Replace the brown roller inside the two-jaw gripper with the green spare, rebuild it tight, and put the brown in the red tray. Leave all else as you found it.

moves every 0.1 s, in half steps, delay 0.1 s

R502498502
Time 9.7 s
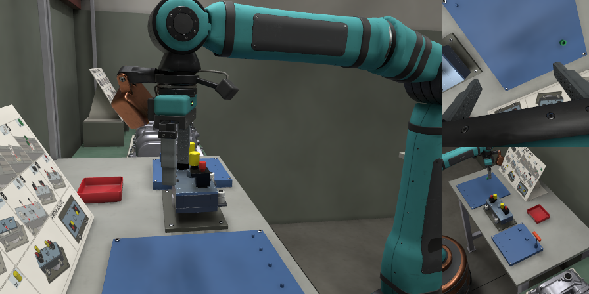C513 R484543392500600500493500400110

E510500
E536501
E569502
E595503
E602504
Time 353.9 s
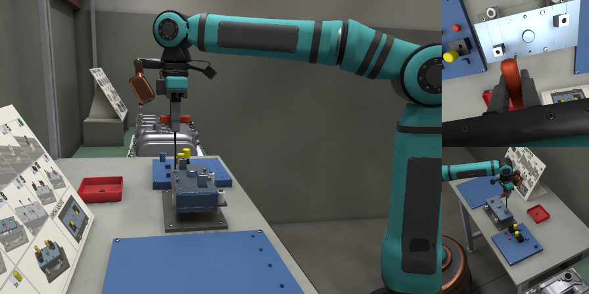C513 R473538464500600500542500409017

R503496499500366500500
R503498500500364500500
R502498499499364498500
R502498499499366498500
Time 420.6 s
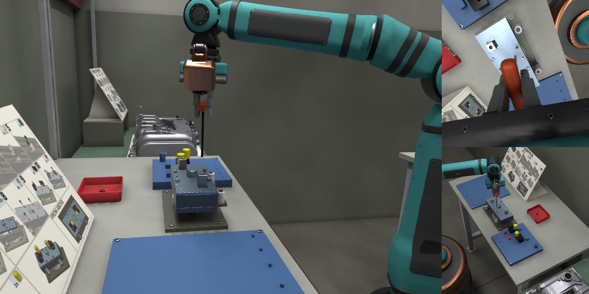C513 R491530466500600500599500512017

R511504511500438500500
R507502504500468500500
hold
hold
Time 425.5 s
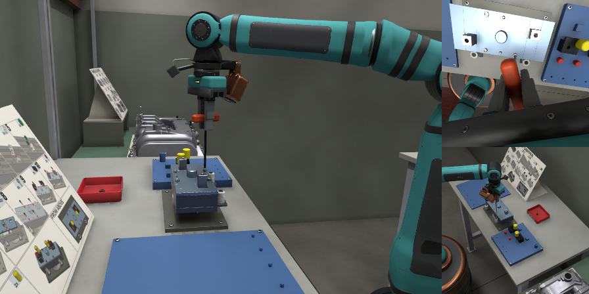C513 R492538468501600500429501570017

R503498500501366502500
R502498499500366500500
R502496499500366500500
R502496498500366500500
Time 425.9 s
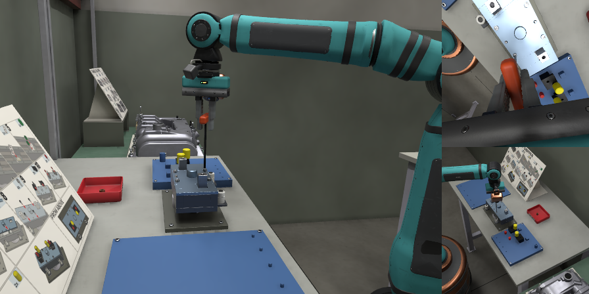C513 R492538468500600500401500485017

R502496498500366500500
R503498499500366500500
R503498499500366500500
R503498500499366501500
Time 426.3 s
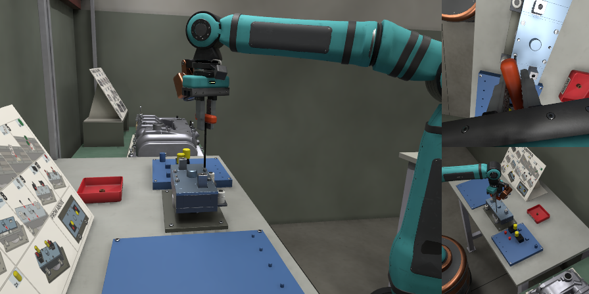C513 R492538468500600501436501423017

R502498499498366501500
R502498499500366500500
R502498498500366500500
R504498498500366500500
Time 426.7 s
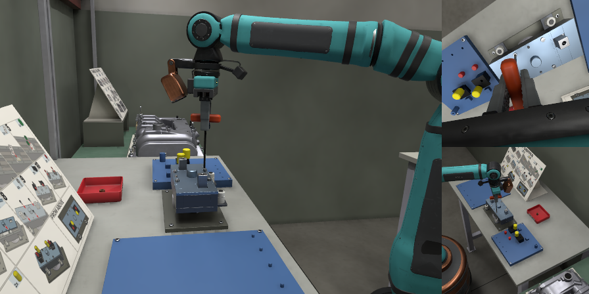C513 R492538468500600500513500401017

R504496499500366500500
R503496499500366500500
R503496500501366498500
R502498499499364498500
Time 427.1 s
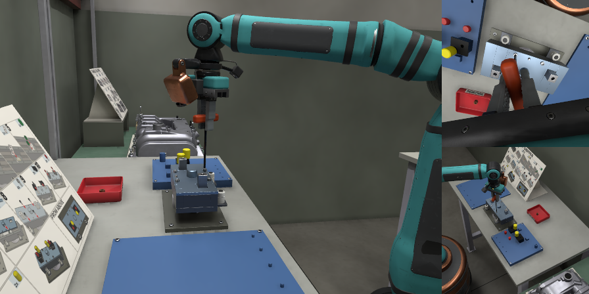C513 R492538468499600500587501451017

R503498501499364498500
R502498499500366500500
R502498500500370500500
R502500498500404500500
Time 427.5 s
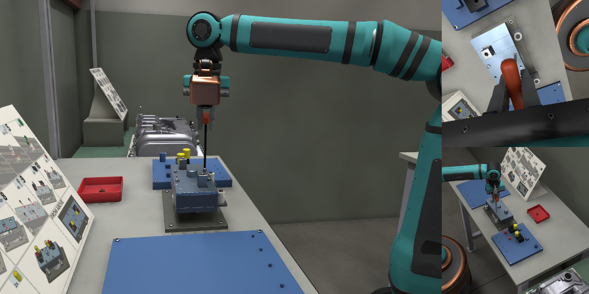C513 R492538468500600500598500521017

R502502501500446500500
R502506501
R503506499
hold
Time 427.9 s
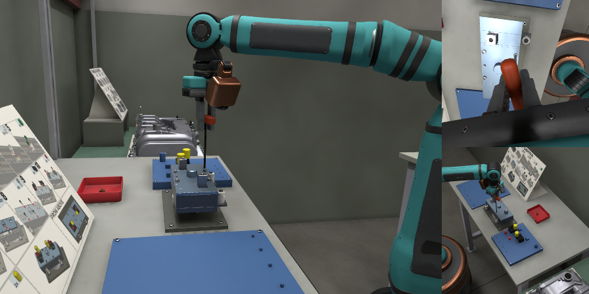C513 R492539468500600500585500552017

hold
hold
R503498499500546500500
R501498498500592500500
